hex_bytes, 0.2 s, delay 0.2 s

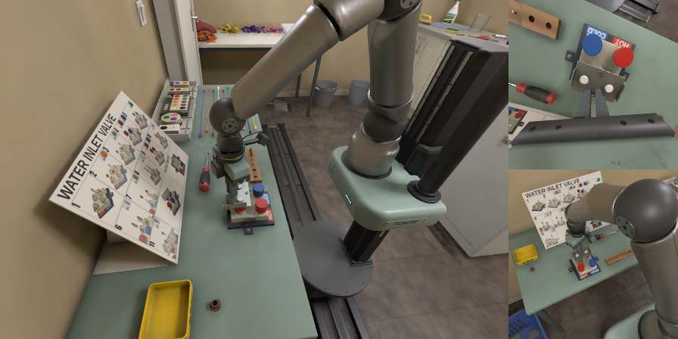R -48 467 432, 0 100 0, 53 0 -85, 8. Base. Camera 1379, 2 67 74, 100 -3 0

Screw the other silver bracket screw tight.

7FF8018068008017F7CB5800800800
